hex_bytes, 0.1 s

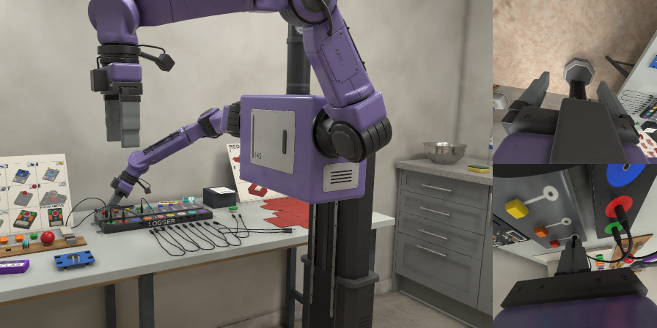R -520 437 1606, -52 84 -16, 37 5 -93, 5. L -213 75 741, 0 100 0, -50 0 87, 94. Base. Camera 503, 0 16 99, 100 -1 0

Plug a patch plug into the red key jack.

8028038057FD7F87FFCC6800800800800800800000800800800
